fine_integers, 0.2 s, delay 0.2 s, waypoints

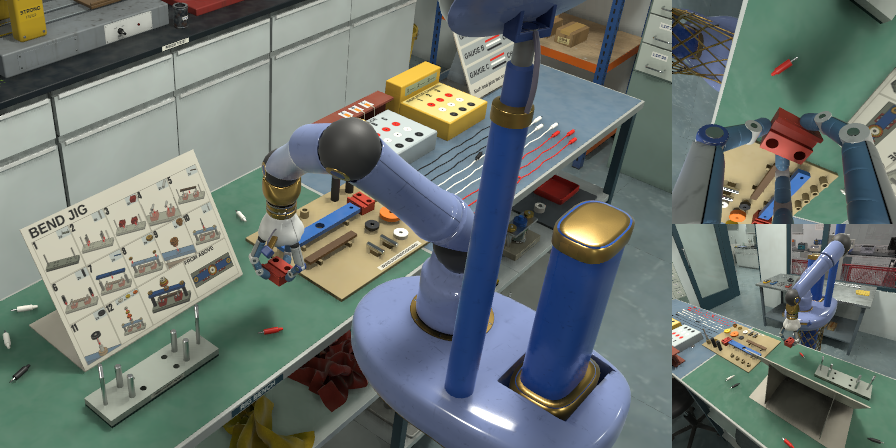R 409 106 115, 1 -2 -100, 100 -6 1, 41, tips 0 -25 144, 27 13 146, -27 13 146. Base. Camera -542 1114 1218, 51 -64 -58, -75 -66 5
40942,10648,11512,22695,21460,-124,4075,0,-2463,14432,2726,1344,14582,-2706,1318,14583,0,0,0

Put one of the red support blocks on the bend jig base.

41513,16867,13287,23129,21146,-108,2595,0,-1513,14055,625,532,13760,-613,508,13763,9,-16,0
